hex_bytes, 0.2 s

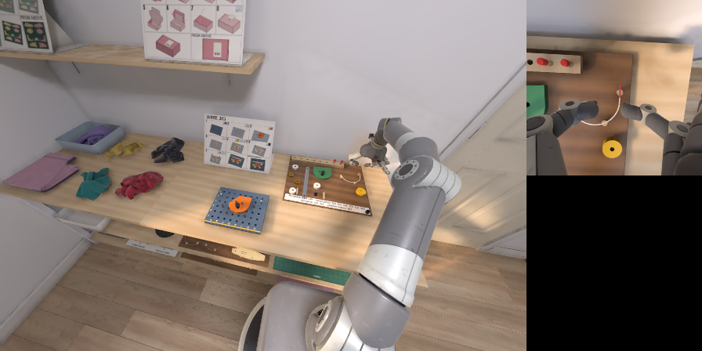R 549 666 712, 7 97 23, 97 -2 -22, 30, tips 0 -34 157, 30 125 157, 0 19 160, -30 121 160. Base. Camera 758, 0 72 69, 100 0 0

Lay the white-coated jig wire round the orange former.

8318998C0800800800DFF80084C7FF8008008008007DA800800800800800800800
